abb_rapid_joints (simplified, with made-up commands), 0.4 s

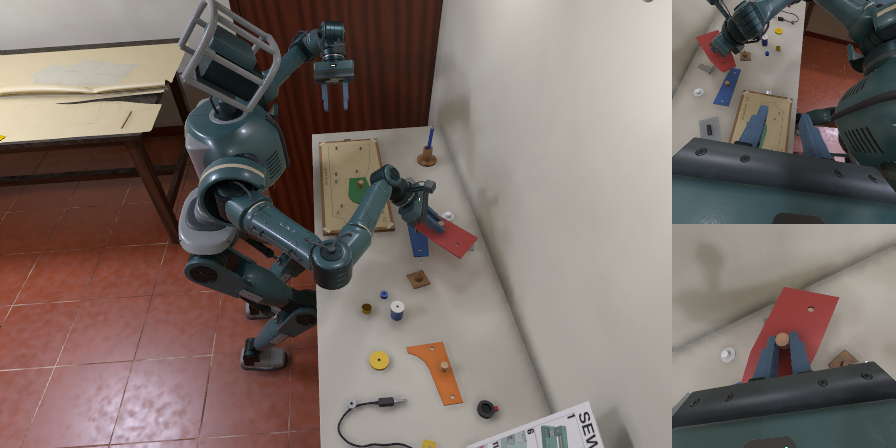R joints 87 48 -89 112 -138 82 83, 566 -226 117, 70 -19 -69, -26 -97 0, 17. L joints 102 55 -62 122 -49 72 -16, 314 70 325, -2 -73 -68, -100 4 -1, 44. Torso joints 258. Base. Camera 277 -1022 979, 1 69 -72, 100 -6 -5
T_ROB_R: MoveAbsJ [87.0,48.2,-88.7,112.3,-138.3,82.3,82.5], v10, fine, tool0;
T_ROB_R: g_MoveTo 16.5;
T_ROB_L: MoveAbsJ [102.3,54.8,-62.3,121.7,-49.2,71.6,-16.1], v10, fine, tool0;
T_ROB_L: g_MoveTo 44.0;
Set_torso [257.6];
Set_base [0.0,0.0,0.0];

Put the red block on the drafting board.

T_ROB_R: MoveAbsJ [86.4,48.5,-87.5,118.1,-136.4,74.3,73.5], v200, fine, tool0;
T_ROB_R: g_MoveTo 0.4;
Set_base [-0.2,-0.1,0.0];
